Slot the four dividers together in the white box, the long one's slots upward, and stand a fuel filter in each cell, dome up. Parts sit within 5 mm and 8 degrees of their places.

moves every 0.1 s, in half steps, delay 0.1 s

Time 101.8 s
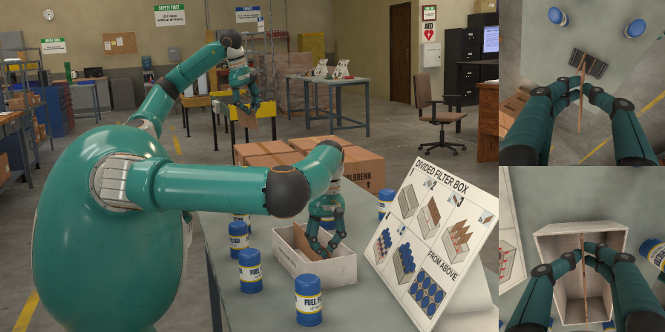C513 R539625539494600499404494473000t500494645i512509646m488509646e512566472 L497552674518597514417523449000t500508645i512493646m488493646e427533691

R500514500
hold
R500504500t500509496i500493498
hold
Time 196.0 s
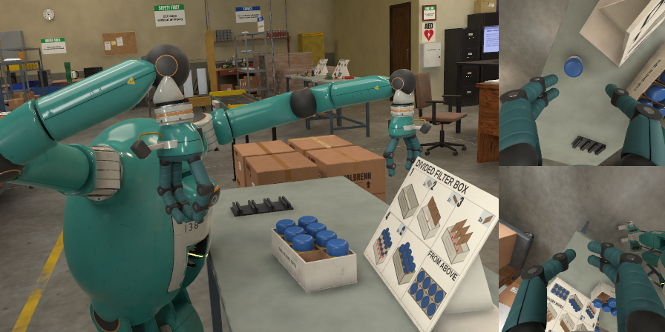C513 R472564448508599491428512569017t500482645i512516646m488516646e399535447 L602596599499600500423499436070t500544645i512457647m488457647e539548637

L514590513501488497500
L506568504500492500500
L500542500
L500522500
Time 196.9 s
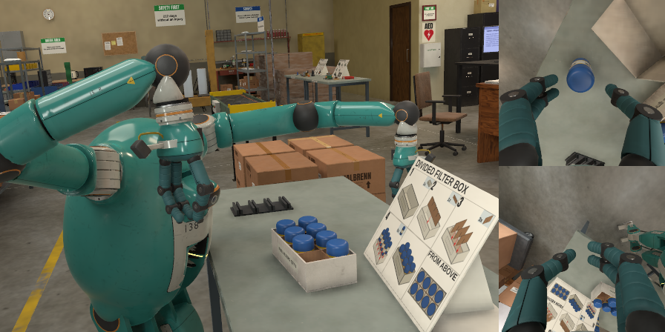C513 R472564448508599491428512569017t500482645i512516646m488516646e399535447 L604612601500600500427500432070t500544645i512457647m488457647e540556638

L499524507t500496500i500504500m500504500
L500534504t500495500i500505500m500505500
L501534502499500498500t500495500i500505500
L500534500t500495500i500505500m500505500
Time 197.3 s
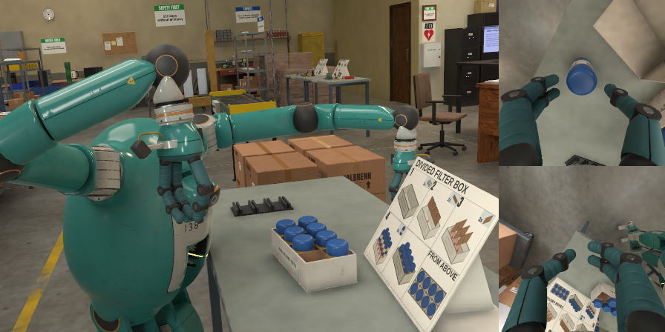C513 R472564448508599491428512569017t500482645i512516646m488516646e399535447 L604618602500600500427500432063t500541645i512460647m488460647e540559640

L500526500t500495500i500505500m500505500
L500516500t500495500i500505500m500505500
Lt500495500i500505500m500505500
Lt500495500i500505500m500505500
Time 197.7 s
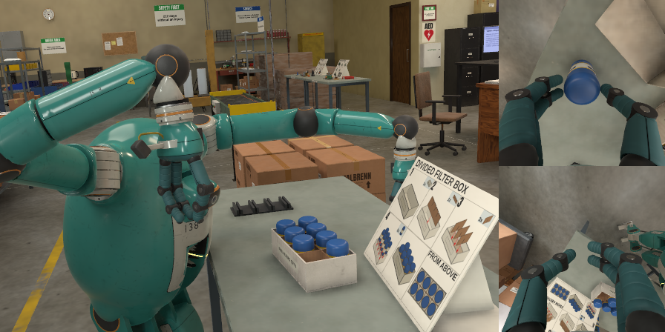C513 R472564448508599491428512569017t500482645i512516646m488516646e399535447 L604622602500600500427500432054t500536645i512465647m488465647e540560640

Lt500501500i500505500m500505500
Lt500501500i500501500m500505500
Lt500496499i500502499m500502499
Lt500488498i500506499m500506499
Lt500482496i500511498m500510497
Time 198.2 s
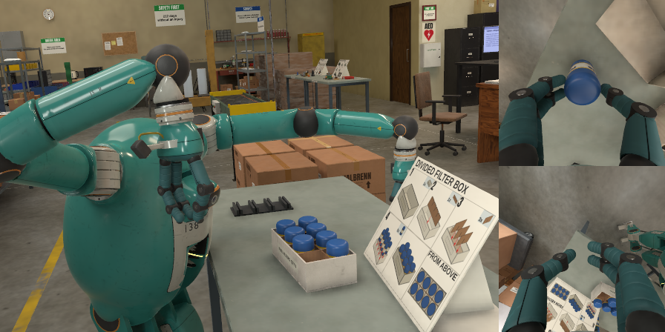C513 R472564448508599491428512569017t500482645i512516646m488516646e399535447 L604623602500600500427500432048t500534645i512469646m488469647e540560640

L499496498t500482496i500512498m500512497
L498478501500504500500t500482496i500513497m500513497
L492454501500510500500t500483496m500514497
L463436501500520500500i500514497e491458539
L433430501500530500500e482452564
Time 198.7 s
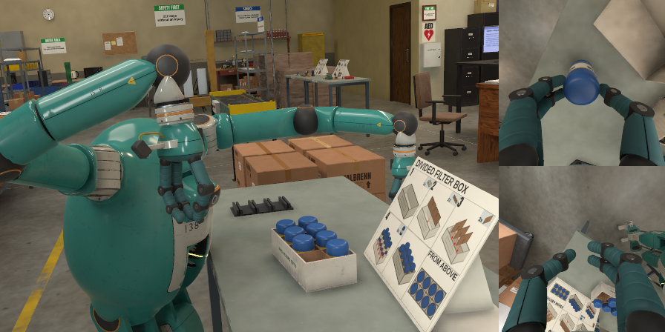C513 R472564448508599491428512569017t500482645i512516646m488516646e399535447 L603618602500600500425500434046t500532645i512469646m488469647e539558642

L412440503500534500500e476458576
L402452499500536500500
L399460483501538502500
L403456463499538503500
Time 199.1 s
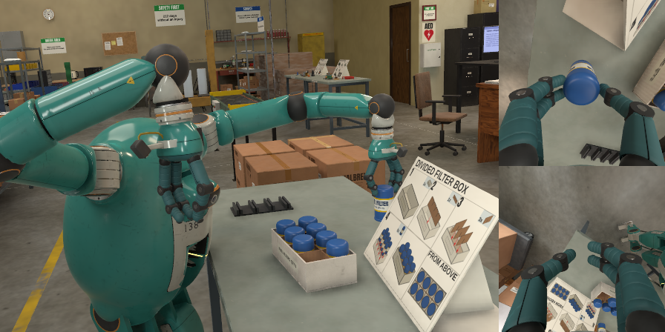C513 R472564448508599491428512569017t500482645i512516646m488516646e399535447 L586606602501600500411501454046t500532645i512469646m488469647e535549657

L411456445499536503500
L419456435501536502500
L426456425501538502500
L434456422501536502500
